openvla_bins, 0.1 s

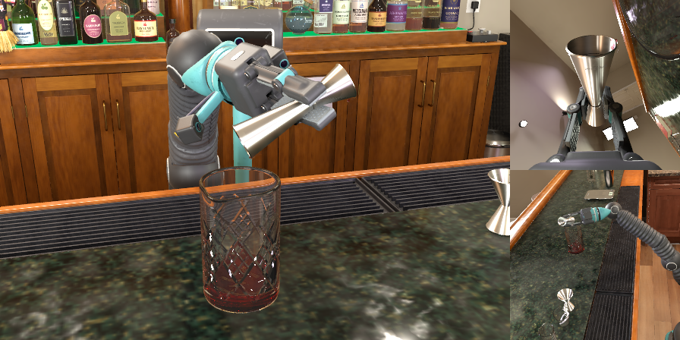R 59 -67 585, 58 33 -74, 39 69 61, 20. Camera 1347, 0 -93 -36

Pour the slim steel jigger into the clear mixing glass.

128 128 128 128 128 128 0
